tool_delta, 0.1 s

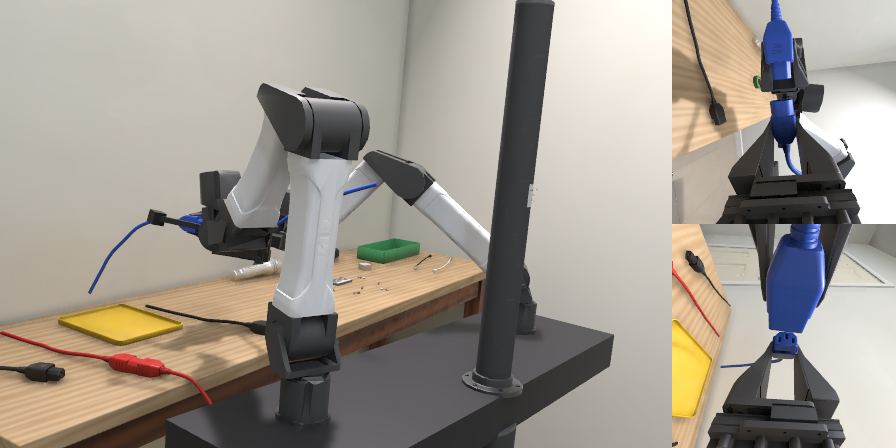R -244 220 1285, -85 -13 -51, 7 -99 14, 29. L -169 221 1239, 20 17 96, 7 -99 16, 29. Camera 439, 1 15 99, 100 -7 0

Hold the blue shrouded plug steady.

R500500500500500500490 L500499500500500500490
